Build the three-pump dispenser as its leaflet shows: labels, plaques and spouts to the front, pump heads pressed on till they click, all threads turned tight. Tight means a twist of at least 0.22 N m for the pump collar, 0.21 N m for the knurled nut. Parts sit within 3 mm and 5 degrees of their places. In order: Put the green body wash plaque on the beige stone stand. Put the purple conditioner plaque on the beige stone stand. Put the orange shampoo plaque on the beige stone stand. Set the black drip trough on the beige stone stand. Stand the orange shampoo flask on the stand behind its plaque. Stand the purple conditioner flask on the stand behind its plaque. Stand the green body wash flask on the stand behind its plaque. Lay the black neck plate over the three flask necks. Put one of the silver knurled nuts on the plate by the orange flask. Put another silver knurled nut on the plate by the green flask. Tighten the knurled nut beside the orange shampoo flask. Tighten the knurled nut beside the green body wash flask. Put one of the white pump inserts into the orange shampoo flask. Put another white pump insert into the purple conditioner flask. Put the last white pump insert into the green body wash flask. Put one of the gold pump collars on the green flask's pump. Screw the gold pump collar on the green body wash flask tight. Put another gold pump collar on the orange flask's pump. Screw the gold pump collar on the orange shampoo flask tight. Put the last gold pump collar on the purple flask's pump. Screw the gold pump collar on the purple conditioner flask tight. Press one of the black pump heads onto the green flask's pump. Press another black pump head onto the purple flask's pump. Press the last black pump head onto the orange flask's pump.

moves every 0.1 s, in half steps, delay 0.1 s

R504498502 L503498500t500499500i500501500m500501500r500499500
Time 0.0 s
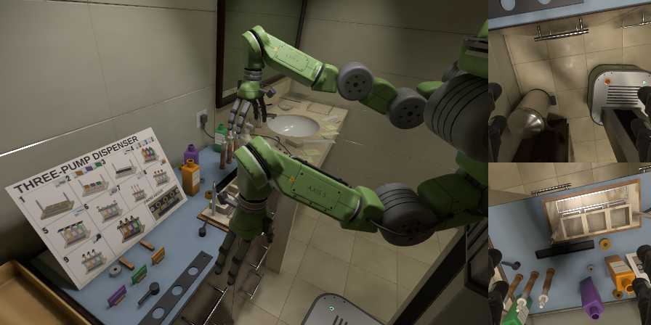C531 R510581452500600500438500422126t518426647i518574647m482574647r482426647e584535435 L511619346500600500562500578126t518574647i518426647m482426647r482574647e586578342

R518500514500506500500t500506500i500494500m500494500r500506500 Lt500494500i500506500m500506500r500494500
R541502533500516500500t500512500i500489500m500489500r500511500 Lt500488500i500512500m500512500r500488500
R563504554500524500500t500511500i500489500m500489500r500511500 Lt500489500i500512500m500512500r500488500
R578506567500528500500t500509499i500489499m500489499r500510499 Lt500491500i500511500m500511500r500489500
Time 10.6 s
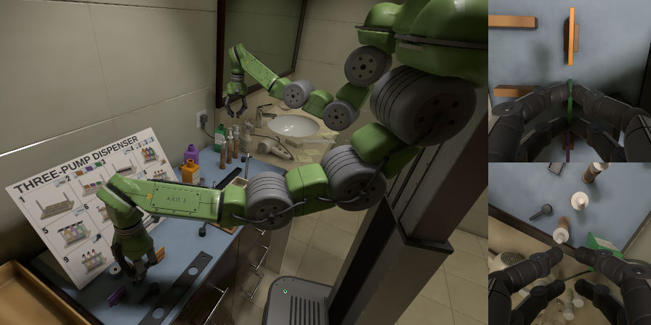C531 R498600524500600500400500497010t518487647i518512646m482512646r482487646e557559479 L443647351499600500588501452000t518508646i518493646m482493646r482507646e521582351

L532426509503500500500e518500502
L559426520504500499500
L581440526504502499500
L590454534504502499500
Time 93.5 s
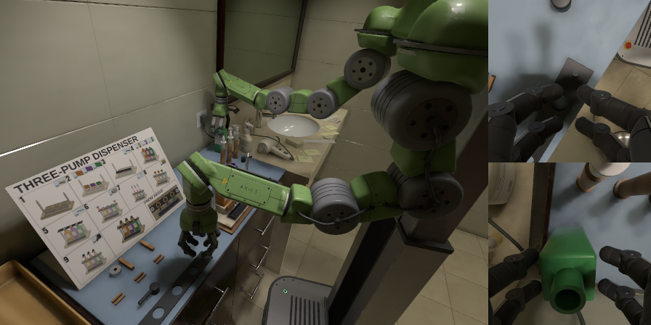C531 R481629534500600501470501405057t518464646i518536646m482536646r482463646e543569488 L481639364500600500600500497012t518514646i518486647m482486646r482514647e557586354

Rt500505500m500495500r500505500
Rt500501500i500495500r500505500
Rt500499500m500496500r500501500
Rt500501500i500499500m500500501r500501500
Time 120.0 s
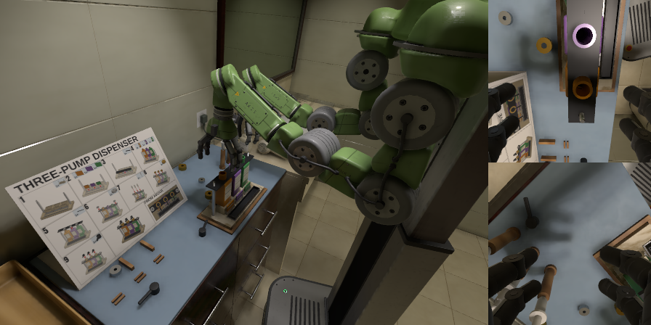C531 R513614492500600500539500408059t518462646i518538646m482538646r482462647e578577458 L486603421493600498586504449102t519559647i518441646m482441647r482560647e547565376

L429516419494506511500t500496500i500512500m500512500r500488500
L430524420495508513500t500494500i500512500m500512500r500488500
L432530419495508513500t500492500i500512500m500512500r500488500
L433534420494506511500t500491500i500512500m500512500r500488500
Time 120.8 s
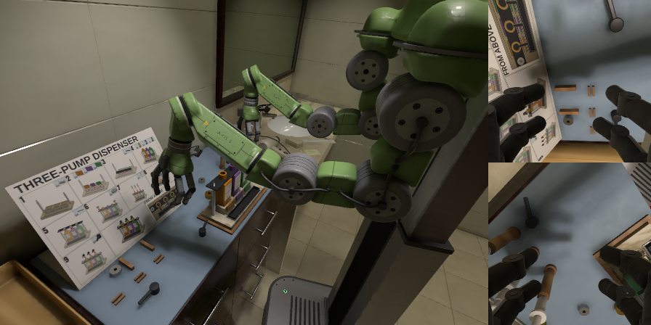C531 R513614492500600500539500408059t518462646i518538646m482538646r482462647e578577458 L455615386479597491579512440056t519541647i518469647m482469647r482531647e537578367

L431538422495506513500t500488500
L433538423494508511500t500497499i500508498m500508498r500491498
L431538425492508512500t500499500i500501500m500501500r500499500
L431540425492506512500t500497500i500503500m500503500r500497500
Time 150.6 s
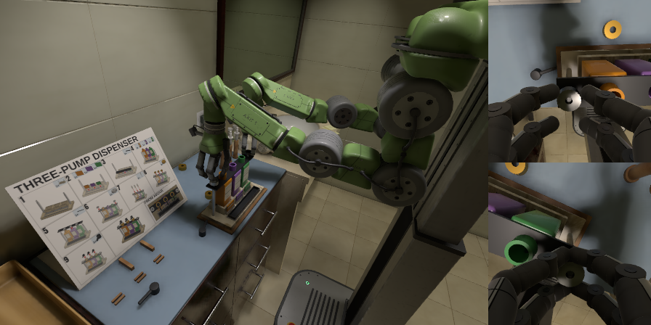C531 R514615462499600500506500600000t519494646i518506646m482507646r482495646e590566457 L486609410500600500552500585020t518518647i518482647m482482647r482518647e554568382

L504528499
hold
Rm500490495
hold
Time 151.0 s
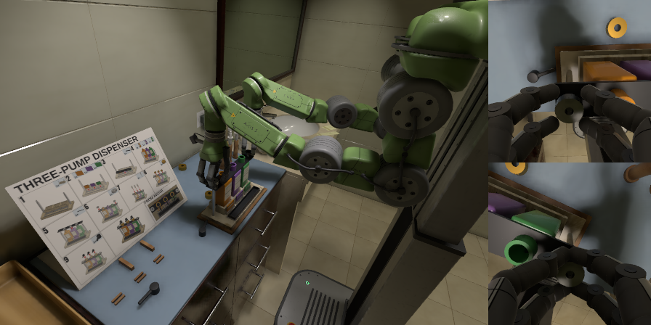C531 R514615462499600500506500600000t519494646i518506646m482507646r482495646e590566457 L486615410500600500552500585020t518518647i518482647m482482647r482518647e555572381

hold
R503498500500502500500 Lt500495500i500506500m500505500r500495500
R503498500500504500500 L503498500500504500500
R503498500500504500500 Lt500495500i500506500m500505500r500495500
R503498500500504500500 L503498500500504500500t500495500i500506500m500506500r500495500
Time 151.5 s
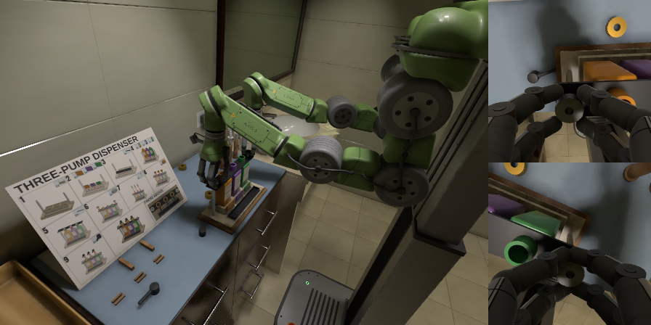C531 R514615462499600500507500600000t519494646i518506646m482507646r482495646e590566457 L486615410500600500554500584011t518514647i518487647m482486647r482514647e555572381

R503498500500506500500 L503498500499506501500t500495500i500506500m500506500r500495500
R503498500500506500500 Lt500495500i500506499m500506500r500495500
R503498500500504500500 L503500500500504500500t500495500i500506499m500506500r500494500
R503498500500512500500i500488494m500489495r500510495 L503500500500512500500t500499500i500503499m500503500r500497500
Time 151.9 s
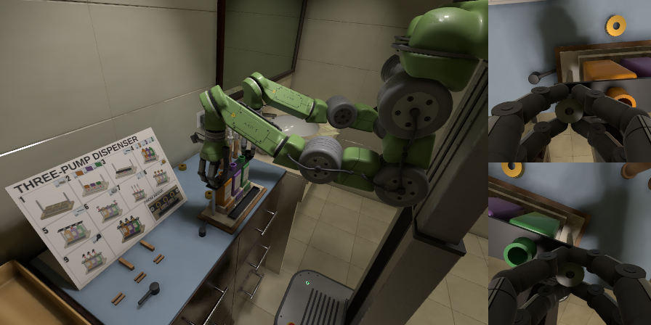C531 R514615462499600500511500599000t519494646i518506646m482507646r482495646e590566457 L486615410500600500556500583001t518508647i518492647m482492647r482509647e555572381

R503498500500548500500t500508496 L503498500500550500500t500497498i500507497m500506497r500495497
R503498500500586500500 L503498500501590501500t500492497i500513495m500511495r500489495
R503498500500604500500t500507497i500490496m500491496r500509496 L503498500501608501500t500492497i500513495m500511495r500489495
R503498500500608500500i500489495m500490495r500510495 L503498500500612500500t500492497i500513494m500511495r500489495
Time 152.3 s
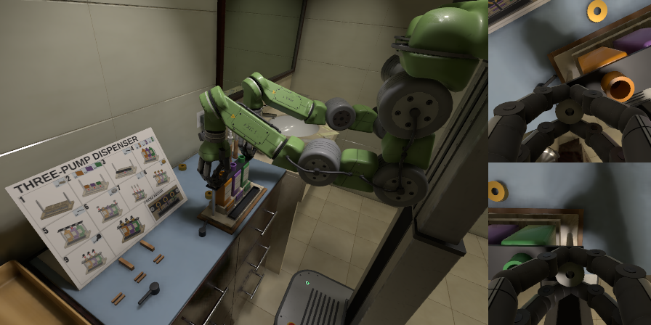C531 R514615462500600500553500585000t519494646i518506646m482507646r482495646e590568457 L486615410499600500587500549000t519506646i518494647m482496646r482505646e554574381

R503498500500610500500t499508496i500487494m500488494r500511494 L503498500500612500500t500492496i500515493m500510495r500489495e496500501
R503498500500610500500m500488495 L503498500500612500500t500491496m500510495r500489495
R503498500500610500500 L503498500500612500500e497494500
R503498500500608500500 L503498500500612500500
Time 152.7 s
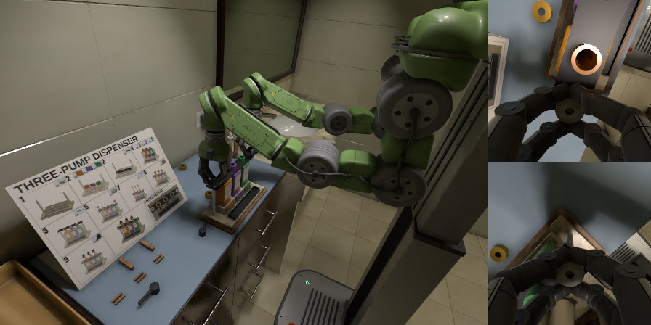C531 R514615462500600500598500519000t519494646i518506646m482507646r482495645e588573458 L486615410500600501595500467000t519506646i518494647m482498645r482504646e554576381

R504498499500608500500r500511495e494502500 L504498502500612500500i500514493r500488494e497498503
R504498499501610499500e497490500 L503498500500612500500i500514493m500510495
R503498500500608500500i500488494e496494501 L504498499499612501500t499494497e497500503
R503498500500608500500e496500501 L504496499499612501500e499496501
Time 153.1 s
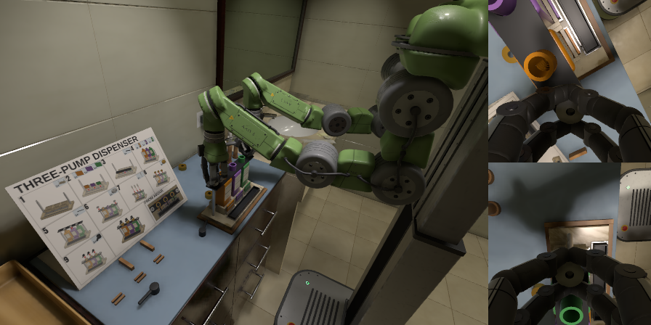C531 R514615462501600501581500442000t519494646i518505646m482507646r482495646e588574457 L486615410500600501539500408000t520502645i518496646m482498645r482504646e554576382

R503498500500610500500e496500501 L503498500500612500500e499496501
R503498500500610500500e496500501 L504498499500612500500e496498501
R503498500500608500500e497500503 L504498499500612500500e499498501
R503498500500608500500e499500501 L503498500500612500500e497498503
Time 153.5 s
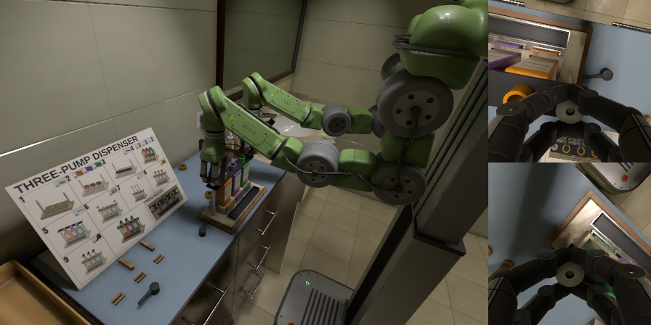C531 R514615462501600500513500401000t519494646i518505646m482507646r482495646e587574458 L486615410500600500458500409000t519502645i518496646m482498645r482504646e554575382

R501498499500610500500e499500501 L501498499500614500500e497500503
R501498499500610500500e499500501 L501498499500612500500e499500501
R503498500500610500500e499500501 L501498499500612500500e499500501
R503498500500608500500e499500501 L501498499500612500500e499500501
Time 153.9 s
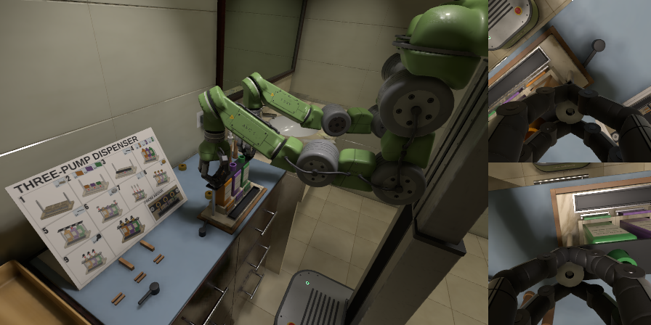C531 R514615462500600500437500423000t519494646i518505646m482507646r482495646e587574458 L486615410501600500404501471000t520502645i518496646m482498645r482504646e554575382

R501498499500608500500e499502501 L501496499501612501500e499500501
R501498499500610500500e499500501 L501496499501612501500e500500500
R504498499500610500500e501498499 L503498500500612503500
R504498499500608500500e500496500 L503498500499612501500e496510504
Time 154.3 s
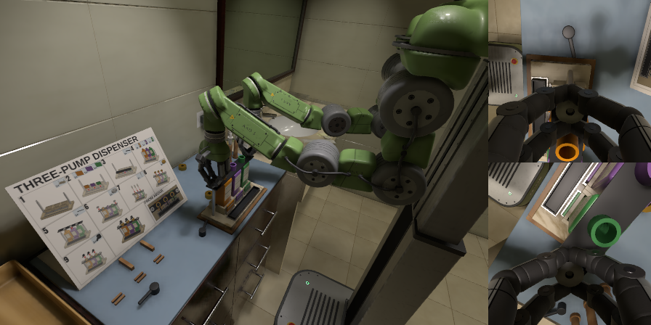C531 R514615462500600500400500493000t519494646i518505646m482507646r482495646e587574458 L486615410500600500415500552000t520502645i518496646m482498645r482504646e554575382

R501498499500608500500 L503496500500614500500
R501498499500602500500 L501498501500606500500
R503498497500564500500 L501498501500566500500
R501498499500524500500
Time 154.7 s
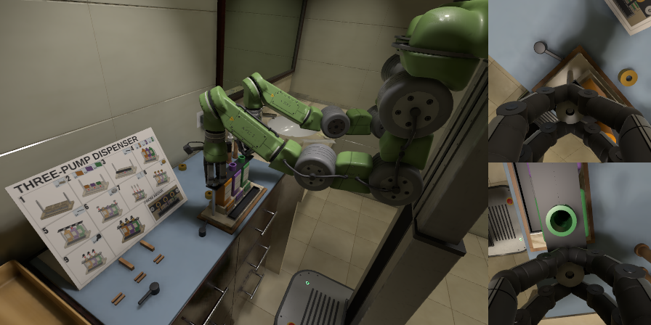C531 R514615462500600500422500563000t519494646i518505646m482507646r482495646e587576458 L486615410500600499476501597000t520502645i518496646m482498645r482504646e553578382

hold
L503496500501500501500
hold
Lt499496498i500512495m500508496r500490496
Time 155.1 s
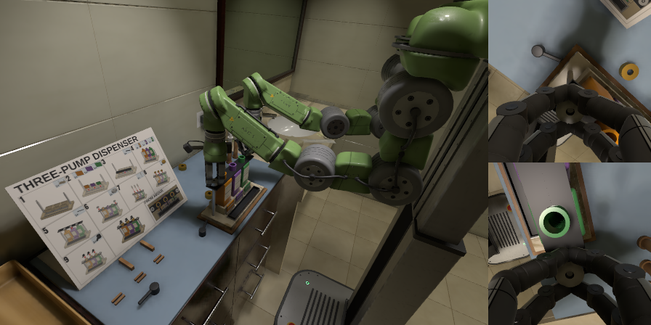C531 R514615462500600500426500567000t519494646i518505646m482507646r482495646e587577458 L486615410500600499480501598000t520502645i518496646m482498645r482504646e553579382

Rt500506497i500492496m500492496r500507496 Lt499497499i500510496m500506497r500492497
Rt500501499i500498499m500498499r500501499 Lt499501500i500505497m500501499r500497498
Rt500496501i500504501m500504501r500495501 Lt499508501i500495499m500493501r500505500
Rt500491501i500510501m500509501r500489501 Lt499513501i500489500m500487501r500511501
Ri500511500m500510500r500488500 Lt499513501i500489500m500486501r500512501
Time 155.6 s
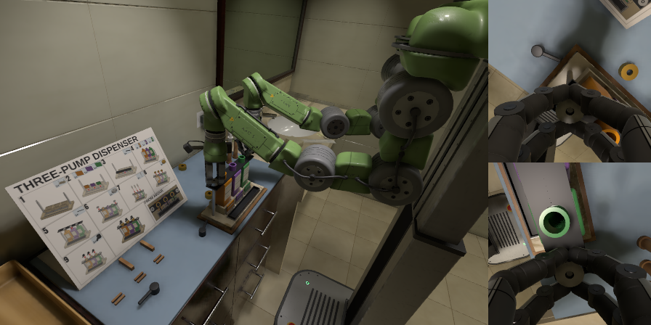C531 R514615462500600500426500567000t519492646i518506646m482508646r482494646e587577458 L486615410500600500480500598000t519504645i518494646m482497645r482505646e553579382

Ri500509500r500489500 Li500490501m500488501r500510501
Ri500504500m500503500r500495500 Lt500502500i500496500m500495500r500504500
Ri500501500r500500501 Li500499500m500499500r500501500
R504500502500492500500m500499500 L503500500500492500500i500501500m500501500
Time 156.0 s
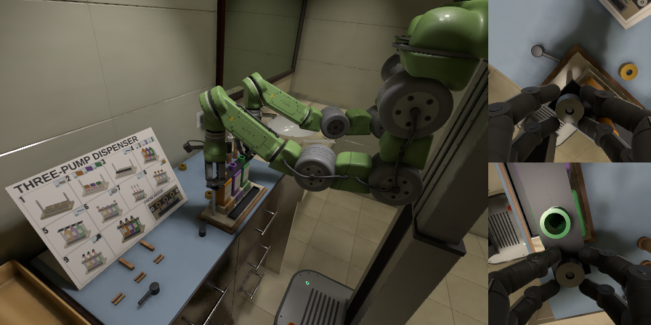C531 R513615462500600500425500567016t519484647i518517646m482517646r482482646e587577458 L486615410499600500480500598018t518517646i518483647m482483646r482517647e553579382

R504500502500454500500i500499500r500502500 L503500500500452500500
R503498500499412501500 L503498500500408500500
R503498500499392501500 L503498500500388500500
R503498500500388500500 L503498500500386500500
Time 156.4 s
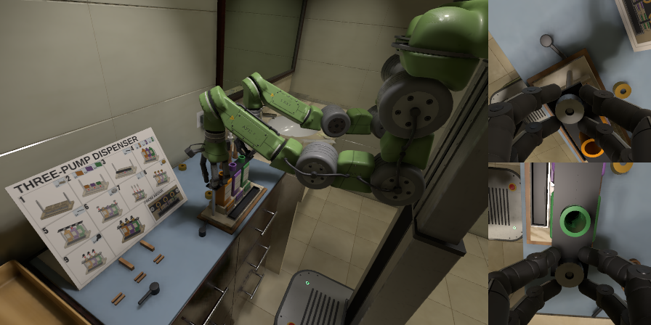C531 R513615462500600499404500528016t519484647i518516646m482516646r482484647e587575458 L486615410500600500438500579016t519516646i518484647m482483646r482517647e554577382

R503498500500388500500 L503498500500386500500
R503498500499388501500 L503498500500384500500e500490500
R503498500499388501500e501490501 L503498500500384500500e497498500
R503498500500388500500e497502500 L501498501500386500500e496498501
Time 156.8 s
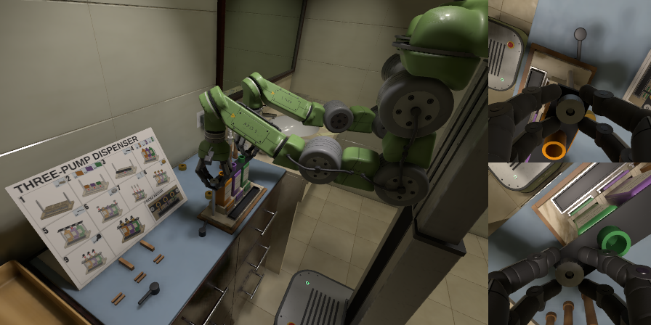C531 R514615462501600499415500447015t519484647i518516646m482516646r482484647e588571458 L486615410500600500400500504016t519516646i518484647m482483646r482517647e555572381

R503500500501388501500 L503500500500386500500e496500501
R501498499500388500500e503494500 L501498499500384500500e497500500
R503498500500388500500e497500500 L503498500500384500500e497500500
R503500500500388500500e497506500 L503498500500384500500e497502503
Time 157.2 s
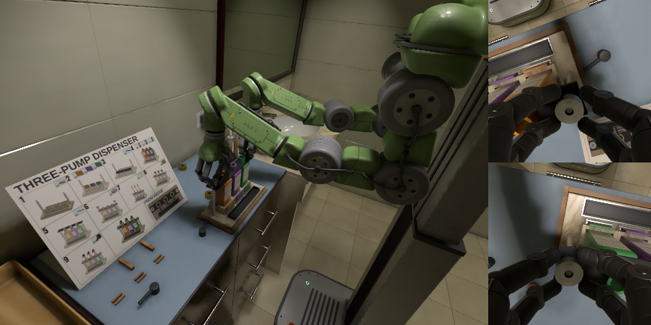C531 R514615462501600500483500401015t519484647i518516646m482516646r482484647e588570458 L486615410500600500432500427016t519516646i518484647m482484646r482517647e554572381

R503498500500388500500e497504500 L503498500500386500500e497500503
R503498500500388500500e497502500 L503498500500386500500e497500500
R503498500499388501500e497502500 L503498500500384500500e499498501
R503500500499388501500 L503498500500384500500e499500501
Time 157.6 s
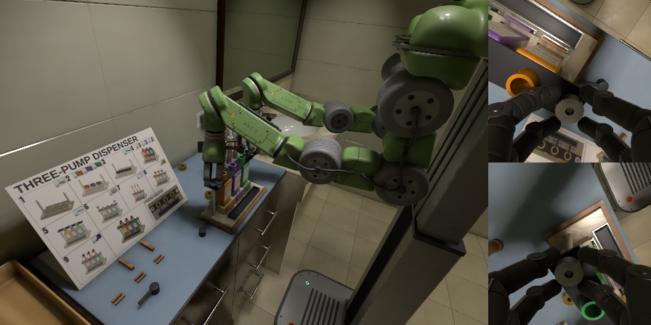C531 R514615462501600500562500421015t519484647i518516646m482516646r482484647e588571457 L486615410500600500511500401016t519516646i518484647m482484646r482517647e555572381

R503500500500388500500e501492501 L503498500500384500500e496502501
R503498500500388500500e497500500 L503498500500386500500e497502500
R503498500500388500500e497506500 L503498500500386500500e499500501
R503498500500388500500e497504500 L503498500500384500500e499498501
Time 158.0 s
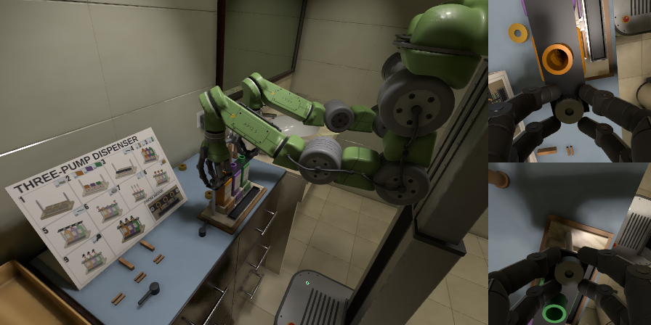C531 R514615462500600500600500494015t519484647i518516646m482516646r482484647e588570457 L486615410500600500583500444016t519516646i518484647m482484646r482517647e555572381

R503500500499388501500e497504500 L503500500500384500500e499500501
R503498500499388501500e499504501 L503500500500384500500e499502501
R503498500500388500500e500502500 L503498500500384500500e499502501
R503498500501388501500e496500498 L503496500500384500500e499500501
